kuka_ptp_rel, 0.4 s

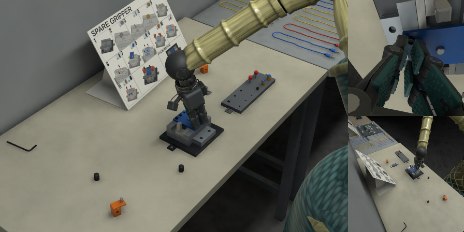R joints 131 34 31 107 -67 -69 -18, 695 -301 84, -12 -26 -96, 91 -41 -1, 8. Torso joints 612. Base. Camera -110 747 1164, 51 -59 -63, -75 -66 0

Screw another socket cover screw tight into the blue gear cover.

PTP_REL {A1 -0.43, A2 -0.51, A3 -1.25, A4 -2.86, A5 8.38, A6 -0.69, A7 16.91}
GRIP(0.0)
SET_torso({t1 1.2})
